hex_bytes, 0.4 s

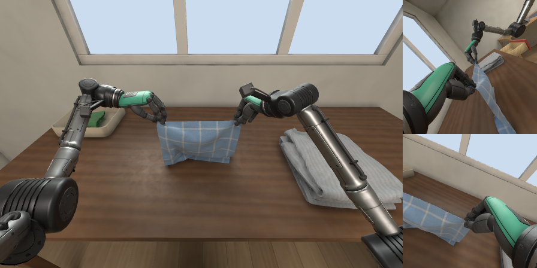R 120 306 461, -34 91 23, 1 -24 97, 0, tips 15 38 126, 20 51 126, 4 51 126, -12 47 121, -28 49 109. L -133 306 460, 60 80 1, -80 60 -1, 0, tips 13 -40 124, 22 -48 125, 4 -50 127, -13 -47 121, -28 -48 109. Base. Head 0 32. Camera 1322, 0 62 78, 100 0 0

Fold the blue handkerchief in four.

7AE66E8D67DC7FE7F6FF18008008008008008008008008008008008008008008009448C69057B283685DFFF800800800800800800800800800800800800800800800800800800800800
